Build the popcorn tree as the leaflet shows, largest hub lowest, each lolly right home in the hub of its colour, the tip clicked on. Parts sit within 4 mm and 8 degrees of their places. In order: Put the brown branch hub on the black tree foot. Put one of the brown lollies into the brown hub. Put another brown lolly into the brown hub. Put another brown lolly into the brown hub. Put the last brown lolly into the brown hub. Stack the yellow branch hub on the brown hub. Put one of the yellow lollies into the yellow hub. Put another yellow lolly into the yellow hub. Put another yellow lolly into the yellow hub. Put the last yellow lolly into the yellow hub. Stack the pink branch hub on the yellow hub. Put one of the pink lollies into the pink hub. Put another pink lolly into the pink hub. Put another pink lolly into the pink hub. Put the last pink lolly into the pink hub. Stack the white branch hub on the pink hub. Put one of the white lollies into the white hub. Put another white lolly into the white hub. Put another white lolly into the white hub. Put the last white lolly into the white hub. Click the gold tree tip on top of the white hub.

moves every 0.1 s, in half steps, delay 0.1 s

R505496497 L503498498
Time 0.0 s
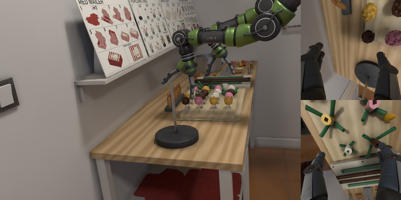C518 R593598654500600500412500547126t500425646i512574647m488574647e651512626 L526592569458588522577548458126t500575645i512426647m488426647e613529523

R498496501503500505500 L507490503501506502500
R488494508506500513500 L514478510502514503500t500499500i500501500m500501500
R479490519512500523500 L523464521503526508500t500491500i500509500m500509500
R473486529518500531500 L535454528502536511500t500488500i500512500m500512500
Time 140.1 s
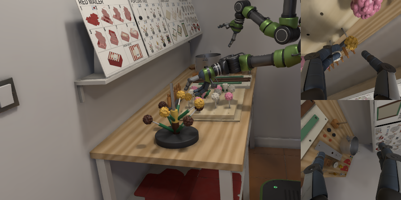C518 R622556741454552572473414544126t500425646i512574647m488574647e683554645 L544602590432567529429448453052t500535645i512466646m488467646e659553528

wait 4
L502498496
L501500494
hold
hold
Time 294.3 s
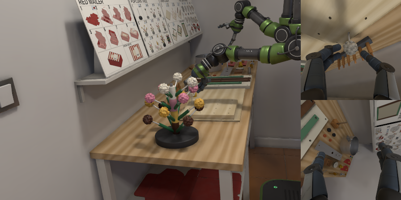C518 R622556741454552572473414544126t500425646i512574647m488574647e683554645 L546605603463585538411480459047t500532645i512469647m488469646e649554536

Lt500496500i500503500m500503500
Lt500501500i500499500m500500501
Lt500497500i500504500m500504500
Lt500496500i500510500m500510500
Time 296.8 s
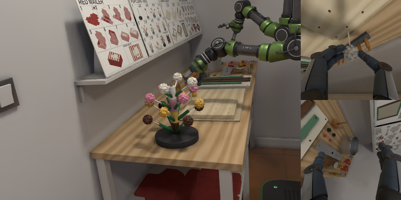C518 R622556741454552572473414544126t500425646i512574647m488574647e683554645 L545597604463585538411480459031t500525644i512477646m488477646e649554536

L501496497
hold
hold
L489484483498500497500
L477470467495498492500
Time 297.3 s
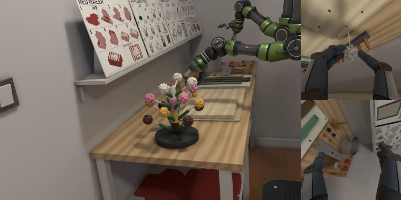C518 R622556741454552572473414544126t500425646i512574647m488574647e683554645 L545597604463585538411480459031t500525644i512477646m488477646e649554536

L459448443492498484500
L445434426489496476500
L436422413487496473500
L431416404485496469500
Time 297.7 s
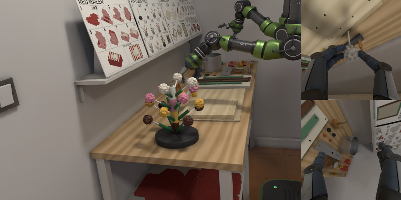C518 R622556741454552572473414544126t500425646i512574647m488574647e683554645 L539590596470589534410486458031t500525644i512477646m488477646e646554539

L429412401484496468500
L428410399484496468500
L425412398484496468500
L426414396486496466500
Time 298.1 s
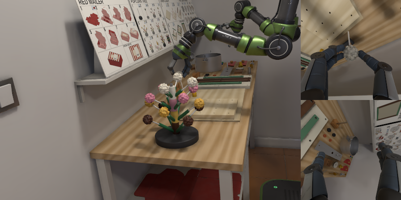C518 R622556741454552572473414544126t500425646i512574647m488574647e683554645 L528577581485595526410498456031t500525644i512477646m488477646e631552544

L423418395486496466500
L422422393484496465500
L420430390483496466500
L417438387482496464500
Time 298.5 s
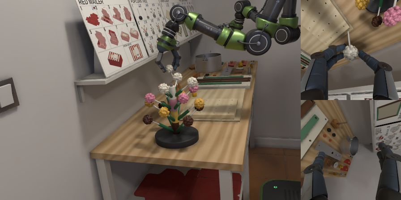C518 R622556741454552572473414544126t500425646i512574647m488574647e684554645 L516565565502598519412510454031t500525644i512477646m488477646e610546546

L417450382482496464500
L414460382482496461500
L413478380482494461500
L413494380481494463500
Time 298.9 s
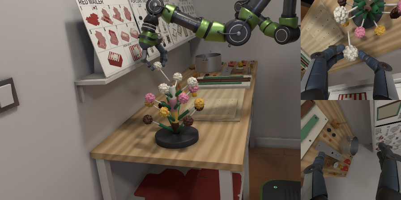C518 R622556741454552572473414544126t500425646i512574647m488574647e684554645 L503558547521597510416523451031t500525644i512477646m488477646e589534544

L422510391483496466500
L435522406483496470500
L460530442489498479500
L485534474
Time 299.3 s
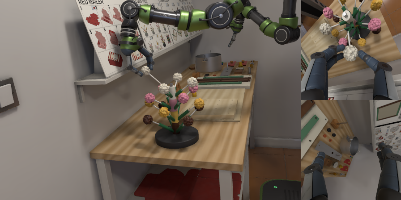C518 R622556741454552572473414544126t500425646i512574647m488574647e684554645 L491560531540592502423535446031t500525644i512477646m488477646e571515539

L502530496
L509520503
hold
hold
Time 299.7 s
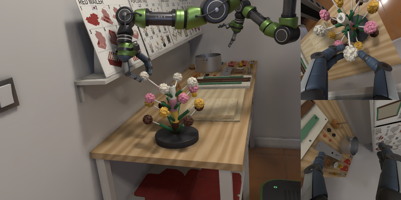C518 R622556741454552572473414544126t500425646i512574647m488574647e684554645 L491564529543590501424536445031t500525644i512477646m488477646e567509538

L504500500
hold
hold
hold
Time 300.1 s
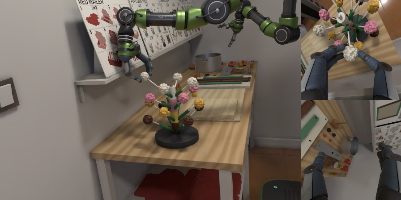C518 R622556741454552572473414544126t500425646i512574647m488574647e684554645 L491564529542591500424536445031t500525644i512477646m488477646e567510538

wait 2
L506498501
hold
L506498501
hold
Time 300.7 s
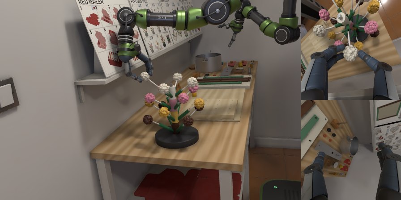C518 R622556741454552572473414544126t500425646i512574647m488574647e684554645 L491564529542591500424536445031t500525644i512477646m488477646e568510538

hold
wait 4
L503498493501496497500
L504500488502494496500
L504502488
